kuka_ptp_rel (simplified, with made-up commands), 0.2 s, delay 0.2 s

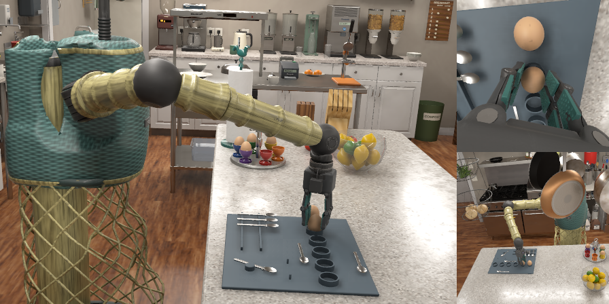R joints 115 50 49 91 -73 -70 -44, 801 -394 51, -1 0 -100, 97 -24 -1, 40. Torso joints 686. Base. Camera 751 -1898 665, -13 95 -28, 99 15 4

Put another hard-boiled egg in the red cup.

PTP_REL {A1 2.05, A2 0.00, A3 1.13, A4 1.15, A5 0.59, A6 -2.31, A7 0.94}
GRIP(37.5)
